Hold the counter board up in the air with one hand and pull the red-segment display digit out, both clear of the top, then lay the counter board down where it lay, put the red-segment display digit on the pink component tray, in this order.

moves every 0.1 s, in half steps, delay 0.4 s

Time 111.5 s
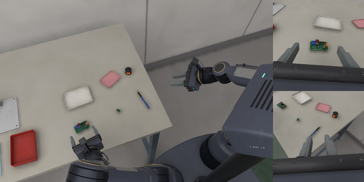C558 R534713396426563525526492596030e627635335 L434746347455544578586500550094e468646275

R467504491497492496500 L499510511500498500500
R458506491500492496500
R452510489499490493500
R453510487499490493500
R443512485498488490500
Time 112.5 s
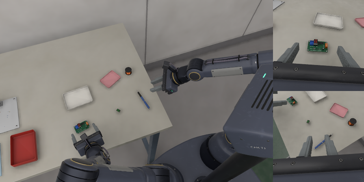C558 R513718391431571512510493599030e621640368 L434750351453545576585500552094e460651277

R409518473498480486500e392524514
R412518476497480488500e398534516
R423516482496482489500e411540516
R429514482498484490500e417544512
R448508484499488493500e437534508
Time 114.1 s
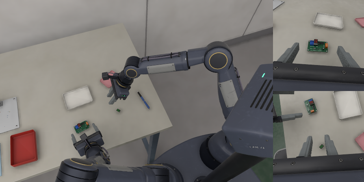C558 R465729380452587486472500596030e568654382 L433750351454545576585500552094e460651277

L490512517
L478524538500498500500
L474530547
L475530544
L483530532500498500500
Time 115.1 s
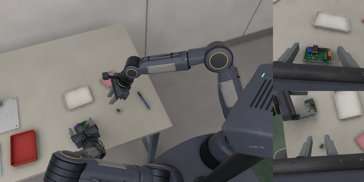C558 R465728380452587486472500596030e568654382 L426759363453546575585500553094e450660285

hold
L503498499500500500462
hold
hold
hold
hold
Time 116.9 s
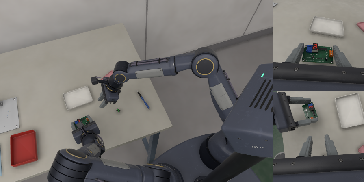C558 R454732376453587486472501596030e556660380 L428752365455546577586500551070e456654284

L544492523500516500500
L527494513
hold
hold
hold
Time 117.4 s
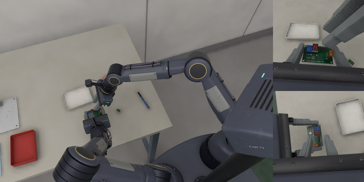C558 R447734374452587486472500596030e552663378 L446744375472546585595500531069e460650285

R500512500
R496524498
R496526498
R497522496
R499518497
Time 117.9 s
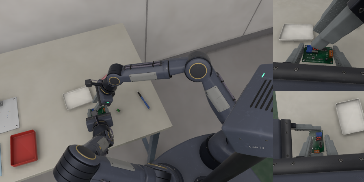C558 R447734374452586486472500596030e552663378 L449743377475545586596500528069e460650285

R499512497
R501506498
hold
hold
R503498499500500500471
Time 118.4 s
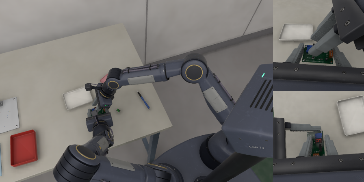C558 R446741374452586486472500596030e549666378 L449744377475545586596500528069e460650285

hold
hold
hold
hold
R503494499
R503488499
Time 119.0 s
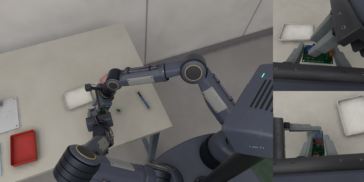C558 R446741374452587486472500596021e549666378 L449744377475545586596500528069e460650285

R503484499
R503478499
R503472499
R503466499
R510470502
R514470502
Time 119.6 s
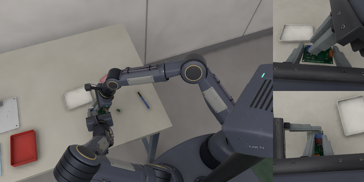C558 R446741374452587486472500596018e549666378 L449743377475545586596500528069e460650285

R511480501
hold
R503500499
hold
hold
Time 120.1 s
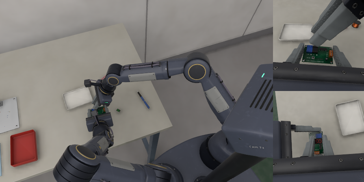C558 R447733374452586486472500596018e551663377 L449744377475545586596500528069e460650285

hold
R507508536500506500500e504512520 L476502485500492500500
R514518575500512500500e509518533 L448506469500482500500
R518524594500516500500e511520534 L430508461500474500500
R518524599502518501500e510522531 L425512458500472500500
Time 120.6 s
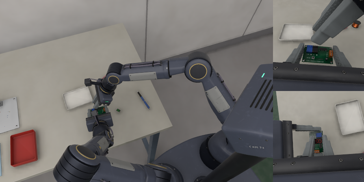C558 R447732374452587486472500596018e552663377 L449744377475545586596500528069e460650285

R518524603502518501500 L435524461500476500500
R519524601500518500500 L452538471500482500500
R520524604500518500500 L469546481500488500500
R518524603500518500500 L487550490500494500500
R517520592502516501500 L495542496499496502500
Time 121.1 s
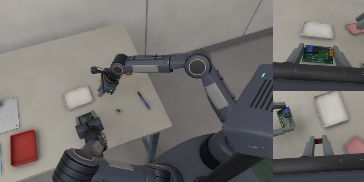C558 R450737394451587492483500599018e554667385 L434746369461546580590500544069e459651283

R516520580502514501500 L497532496e470536508
R514516569500512500500 L501524498
R511512552500510500500 L501516498
R507504528 L501506498
R505500509
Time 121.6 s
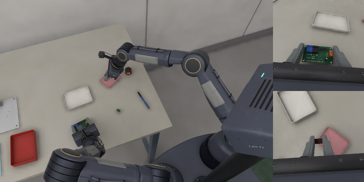C558 R454744421450587500499500600018e554675392 L426758364453546576585500553069e449661287

L504504497
hold
hold
hold
L503498499500500500500
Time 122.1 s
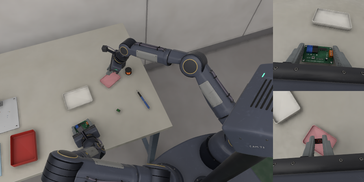C558 R456747433450587503506500600018e554681395 L426762364453545576585499553069e446665287

hold
hold
hold
L503498499500500500521
hold
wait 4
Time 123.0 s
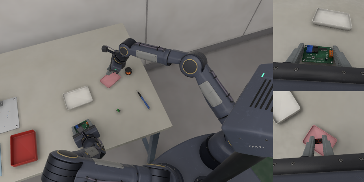C558 R456747433450587503506500600018e554681395 L426762364453546576585499553069e446665287

R503506499 L504492497
R503524499 L505480494499500502500
R503538499 L510464489
R501540498 L512446484
R503536499 L516436475
R503528499 L522438466
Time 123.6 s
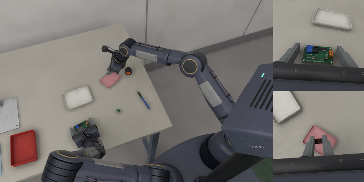C558 R456748433450587503506500600018e554681395 L426761364453546576585499553090e446664286

R503524499499502502500 L526444464
R501516498 L525452465
R503512499500500500500 L520464472
hold
L504496497
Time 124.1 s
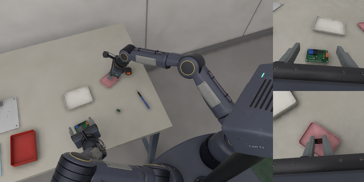C558 R456758433450587503506500600018e552685397 L429748358453545575585500553090e460650280

hold
hold
R503500499500500500516
hold
hold
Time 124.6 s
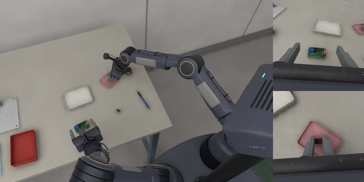C558 R456761433450586503507500600018e552686397 L433741353453546575585500553090e472643277

hold
R501498498
hold
R503490499
R505474498
R510456498
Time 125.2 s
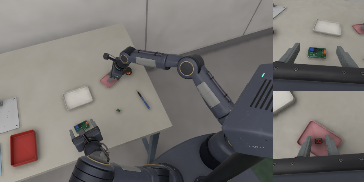C558 R456761433450587503507500600034e552687397 L433741353453546575585500553090e472643277

R514440498
R521430499
R525428498
R528432497
R526442497
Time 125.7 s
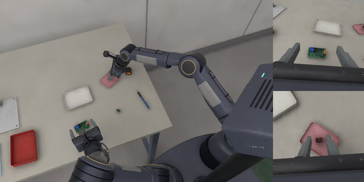C558 R457755433450587503507500600034e553684396 L433741353453545575585500553090e472643277

R519454498
R510478498
R504494500
hold
hold
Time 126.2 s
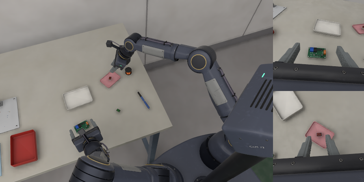C558 R463737433450586504507500600034e560672394 L433741353453545575585500553090e472643277

R503498499
hold
hold
hold
hold
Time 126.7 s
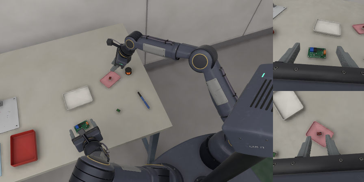C558 R463736433450587503507500600034e561671394 L433741353453545575585500553090e472643277

hold
hold
hold
hold
hold
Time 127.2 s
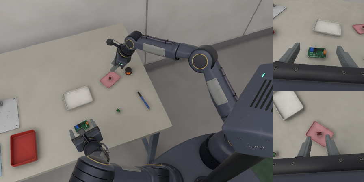C558 R463736433450587503507500600034e561671394 L433741353453545575585500553090e472643277

done
